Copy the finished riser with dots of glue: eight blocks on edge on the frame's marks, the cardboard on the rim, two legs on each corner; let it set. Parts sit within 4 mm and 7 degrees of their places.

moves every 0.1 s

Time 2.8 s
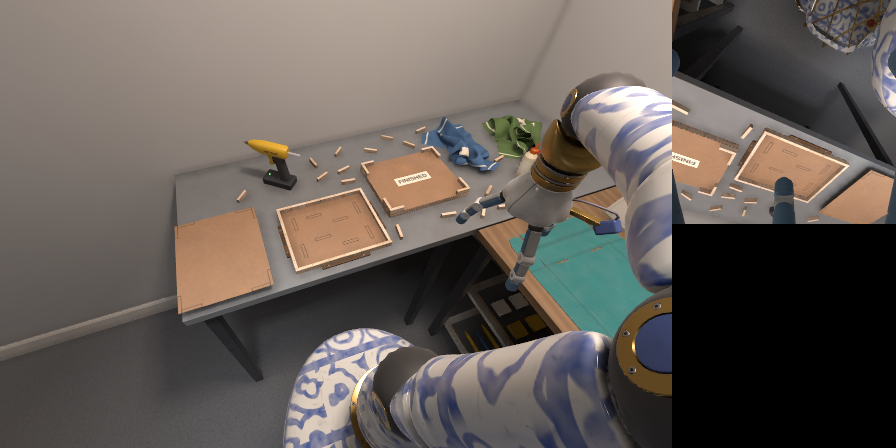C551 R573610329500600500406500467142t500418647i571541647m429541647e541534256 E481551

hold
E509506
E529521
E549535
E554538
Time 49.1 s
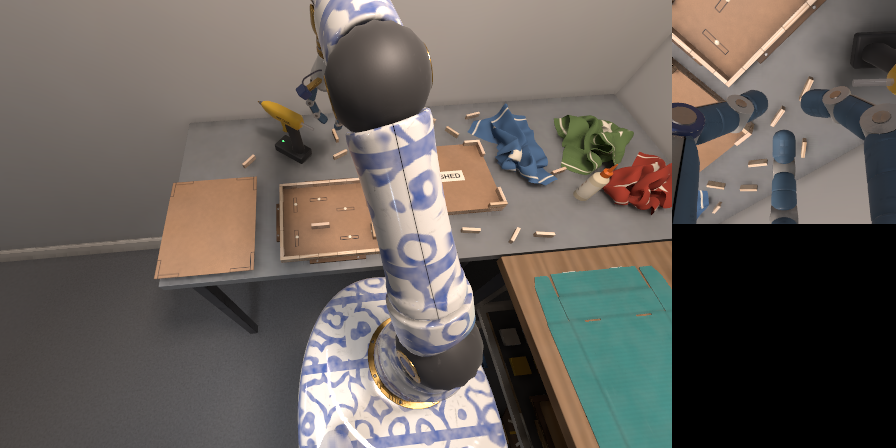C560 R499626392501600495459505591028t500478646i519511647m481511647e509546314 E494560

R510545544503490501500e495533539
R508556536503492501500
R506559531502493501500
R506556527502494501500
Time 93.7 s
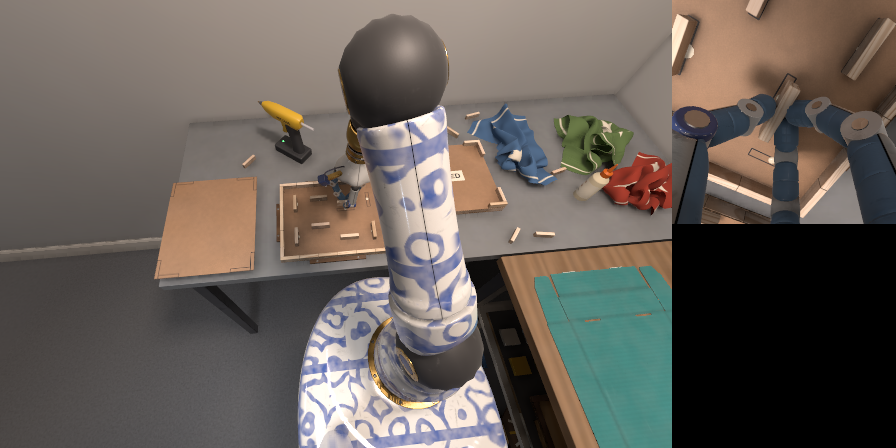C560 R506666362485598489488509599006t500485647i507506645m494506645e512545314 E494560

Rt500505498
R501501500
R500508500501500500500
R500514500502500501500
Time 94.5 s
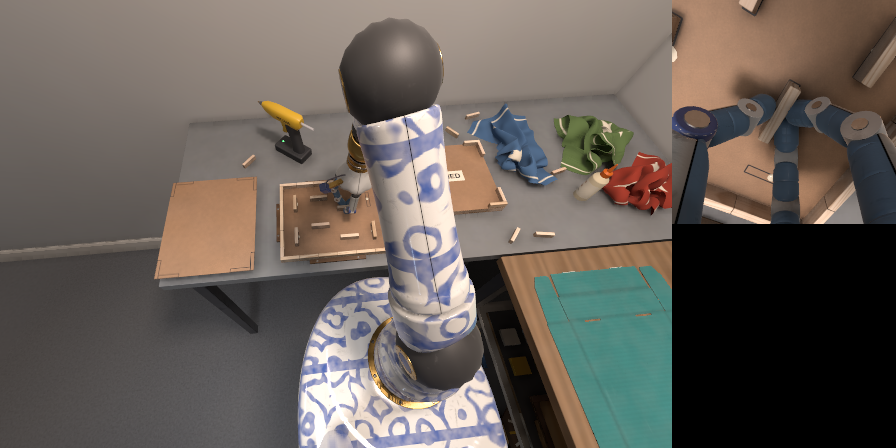C560 R506672362484598491488507599006t500485647i507506645m494506645e512548317 E494560

Rt500501500i500499500m500499500
Rt500499500i501500500m499500500
Rt500498500i501501500m499501500
Rt500498500i502501500m498501500
Rt500497500i502501500m497502500
Rt500494500i506503500m492504501
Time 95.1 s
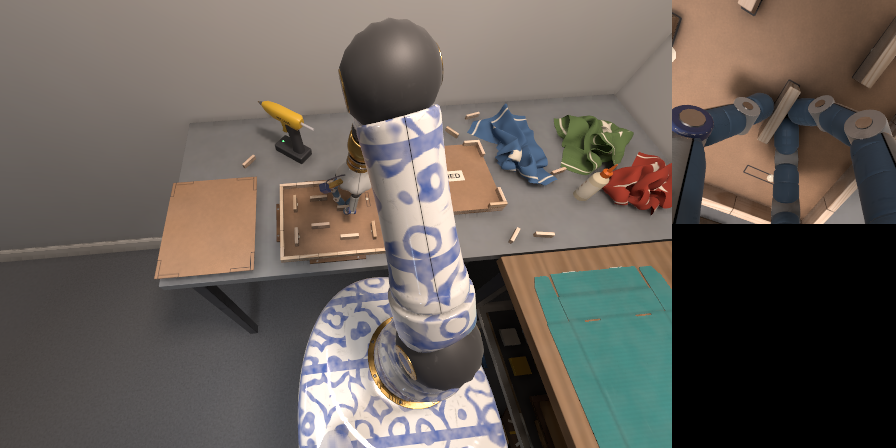C560 R506673362484598491488507599010t500482647i510507645m492507645e512548317 E494560

R500500500500501500500t500491500i508504501m487506502
Rt500492500i508503501m485506502
Rt500498500i506502501m485506503
Rt500502500m486505503
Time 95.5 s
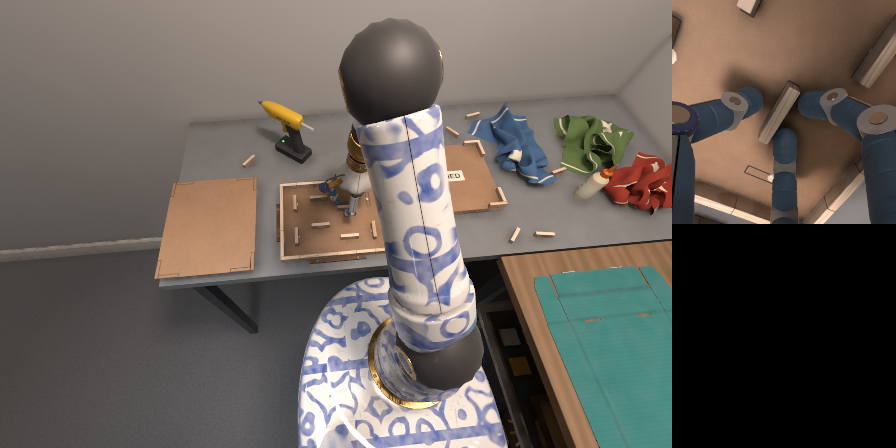C560 R506672362484598491489507599027t500475647i518511646m484510644e512547317 E494560

Rt500503500
Rt500502500m489505504
Rm489505504
hold
R500500500m490505505
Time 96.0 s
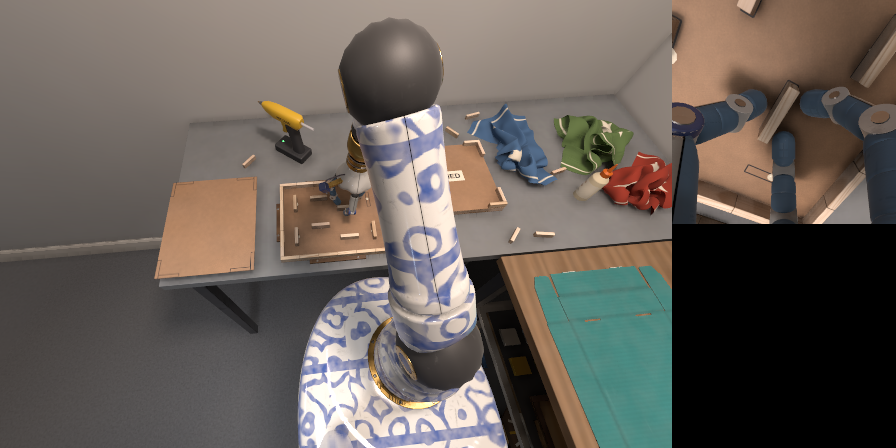C560 R506672362484598491489507599028t500478647i519511647m481511645e512547317 E494560

R500489500m490505505
R501477502501499500500
R504470508502494500500m500500501
R507469516503488500500m507497498
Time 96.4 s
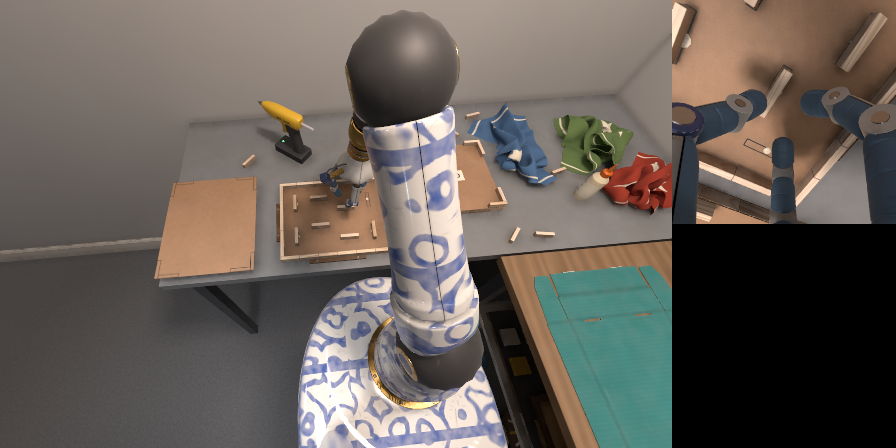C560 R507663365484598492483505598034t500478647i519511647m473515649e514544313 E494560

R512473529504479499500m508496498
R518477542506470498500m506497498
R525482552508462498500
R530485557510458498500
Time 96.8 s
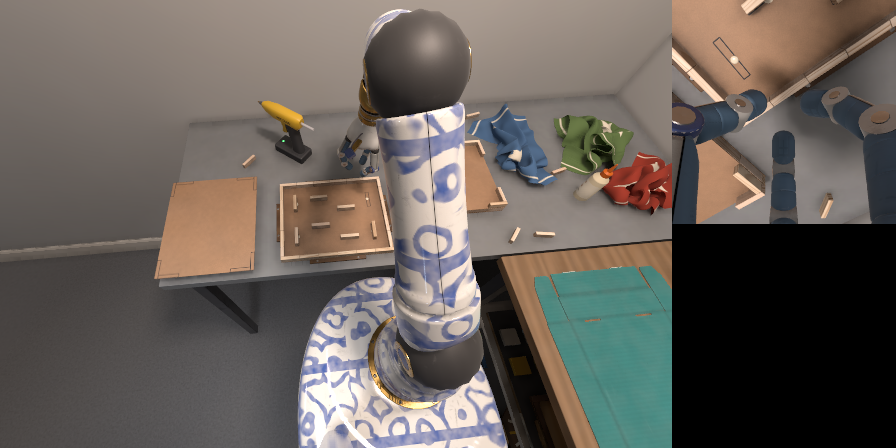C560 R515654383489599495441497581028t500478647i519511647m480511647e518546317 E494560

R533489554509459497500e514518526
R533492547508463497500e514518524
R531495539507469497500m501500500
R530497534506472497500
